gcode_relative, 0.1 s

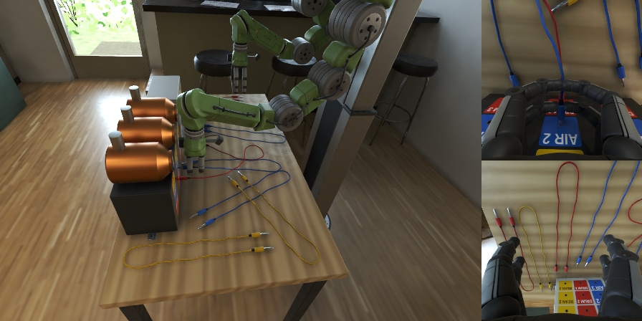R 352 -163 188, 0 0 -100, 0 100 0, 126, tips 18 -74 147, 18 74 147, -18 74 147, -18 -74 147. L 552 287 75, 3 -1 -100, -2 100 -1, 0, tips 18 6 129, 18 -4 130, -18 -12 129, -18 11 129. Base. Camera 515 921 672, -14 -74 -66, -99 13 6

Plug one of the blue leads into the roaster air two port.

T2 G91 G1 X2.2 Y0.1 Z-0.2 A0.1 B-0.8 C0.1 S0.0
